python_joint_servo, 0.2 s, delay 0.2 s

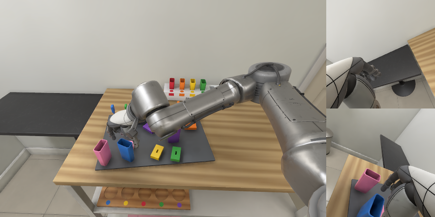R joints 75 51 -77 136 49 -65 62, 510 -5 914, 0 0 -100, 69 73 0, 52, tips 11 4 134, 16 96 135, 7 47 80, -11 43 71. L joints 61 89 -31 129 82 -85 57, 561 354 1127, 0 0 -100, -100 0 0, 104, tips 9 10 133, 25 -112 135, 7 -113 135, -11 -113 131. Torso joints 638. Base. Head -18 39. Camera 136 -25 1348, 73 -24 -63, -31 -95 0
right.servo_j([1.307, 0.888, -1.352, 2.371, 0.851, -1.128, 1.086])
right.gripper.move(0.052)
right.move_thumb(0.011, 0.004, 0.134)
right.move_index(0.016, 0.096, 0.135)
right.move_middle(0.007, 0.047, 0.080)
right.move_ring(-0.011, 0.043, 0.071)
left.servo_j([1.065, 1.551, -0.542, 2.245, 1.427, -1.485, 0.991])
left.gripper.move(0.104)
left.move_thumb(0.009, 0.010, 0.133)
left.move_index(0.025, -0.112, 0.135)
left.move_middle(0.007, -0.113, 0.135)
left.move_ring(-0.011, -0.113, 0.131)
torso.move(0.638)
base.move(0.000, 0.000, 0.000)
head.move(-0.319, 0.683)

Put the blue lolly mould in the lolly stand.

right.servo_j([1.253, 0.870, -1.377, 2.354, 0.780, -1.117, 1.083])
right.gripper.move(0.028)
right.move_thumb(0.014, 0.021, 0.134)
right.move_index(0.016, 0.079, 0.135)
head.move(-0.316, 0.684)
